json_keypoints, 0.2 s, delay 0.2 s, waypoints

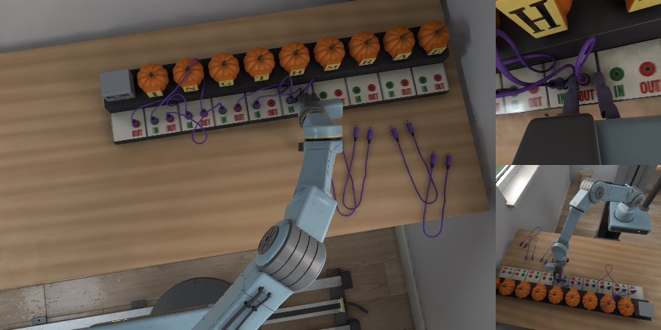R 653 -418 46, 70 0 -71, -1 -100 -2, 22. Base. Camera 332 -216 1200, 15 -3 -99, -17 -99 0
{"arm": {"points": [569.1, -418.4, 131.8, 653.6, -397.1, 46.7, 653.1, -438.7, 46.0]}, "base": [0.0, 0.0, 0.000]}

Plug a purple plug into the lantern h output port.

{"arm": {"points": [550.1, -415.0, 152.5, 633.9, -393.8, 66.7, 633.4, -435.4, 66.0]}, "base": [0.0, 0.3, 0.000]}
